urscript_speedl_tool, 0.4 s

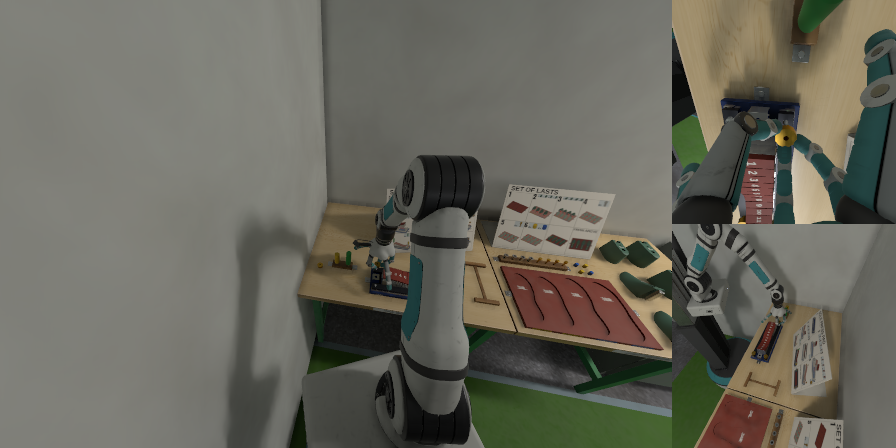R 175 763 557, 0 100 0, 87 0 50, 18, tips 0 -17 145, 111 -36 130, 11 15 146, -8 13 145, -112 -36 130. Base. Camera 1634, 0 69 72, 100 0 0

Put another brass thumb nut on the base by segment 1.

speedl(in_tool([0.001, 0.001, 0.022, 0.00, 0.00, 0.00]), a=5)
rq_move(251)
set_thumb([0.000, 0.000, 0.000])
set_index([0.000, 0.000, 0.000])
set_middle([0.000, 0.000, 0.000])
set_ring([0.000, 0.000, 0.000])
set_little([0.000, 0.000, 0.000])
set_base([0.000, 0.000, 0.000])
